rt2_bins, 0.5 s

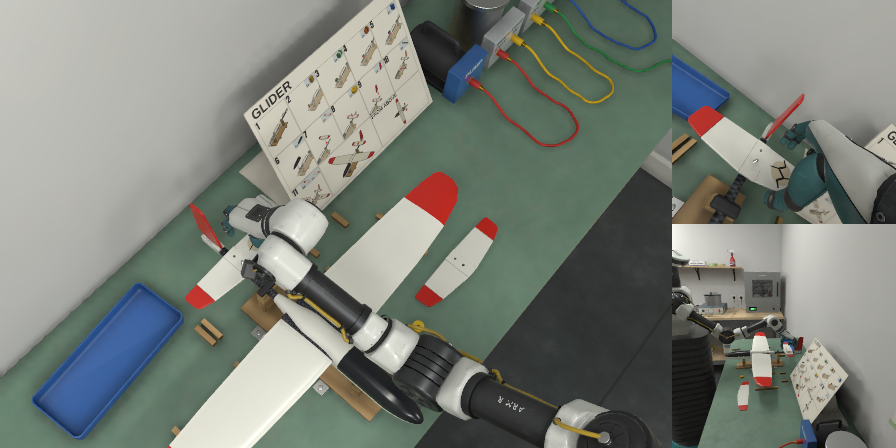R 666 -314 143, 2 0 -100, 98 -18 2, 71, tips 15 4 124, 24 90 125, 6 90 125, -10 40 66, -21 39 60. Base. Camera 288 134 1441, 18 -39 -90, -87 -48 3

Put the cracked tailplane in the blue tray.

0 127 128 115 128 128 128 68 128 128 128 128 128 128 128 128 128 128 128 128 128 128 128 128 128 128
